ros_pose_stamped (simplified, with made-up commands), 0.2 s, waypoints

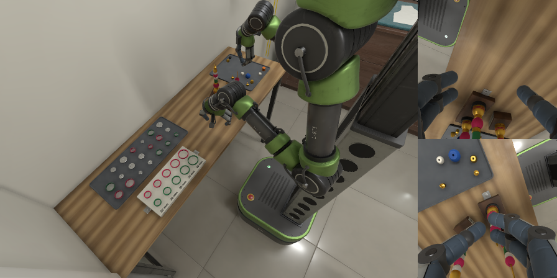R 421 -155 1026, 0 1 -100, -94 33 0, 3, tips 0 -11 146, 12 10 147, -12 10 146. L 376 144 936, 10 -25 -96, 93 37 0, 71, tips 0 45 145, 12 -43 146, -12 -43 147. Base. Camera 29 603 1629, 38 -42 -82, -82 -57 -8
right_pose: {position: {x: 0.4213, y: -0.1551, z: 1.0259}, orientation: {x: -0.577, y: 0.817, z: 0.002, w: 0.003}}
right_gripper: {position: 0.0034}
right_thumb: {thumb_x: 0.0000, thumb_y: -0.0107, thumb_z: 0.1456}
right_index: {index_x: 0.0115, index_y: 0.0097, index_z: 0.1466}
right_middle: {middle_x: -0.0115, middle_y: 0.0100, middle_z: 0.1465}
left_pose: {position: {x: 0.3757, y: 0.1442, z: 0.9363}, orientation: {x: 0.558, y: 0.818, z: -0.077, w: 0.115}}
left_gripper: {position: 0.0712}
left_thumb: {thumb_x: 0.0000, thumb_y: 0.0450, thumb_z: 0.1453}
left_index: {index_x: 0.0115, index_y: -0.0435, index_z: 0.1464}
left_middle: {middle_x: -0.0115, middle_y: -0.0433, middle_z: 0.1469}
base: {forward: 0.0000, left: 0.0000, turn_left: 0.000}

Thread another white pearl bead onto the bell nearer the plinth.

right_pose: {position: {x: 0.4198, y: -0.1739, z: 1.0101}, orientation: {x: -0.540, y: 0.841, z: 0.002, w: 0.003}}
right_gripper: {position: 0.0210}
right_thumb: {thumb_x: 0.0000, thumb_y: -0.0203, thumb_z: 0.1456}
right_index: {index_x: 0.0115, index_y: 0.0188, index_z: 0.1466}
right_middle: {middle_x: -0.0115, middle_y: 0.0190, middle_z: 0.1465}
left_pose: {position: {x: 0.3759, y: 0.1445, z: 0.9361}, orientation: {x: 0.558, y: 0.818, z: -0.077, w: 0.115}}
left_gripper: {position: 0.0717}
left_thumb: {thumb_x: 0.0000, thumb_y: 0.0446, thumb_z: 0.1452}
left_index: {index_x: 0.0115, index_y: -0.0432, index_z: 0.1464}
left_middle: {middle_x: -0.0115, middle_y: -0.0432, middle_z: 0.1468}
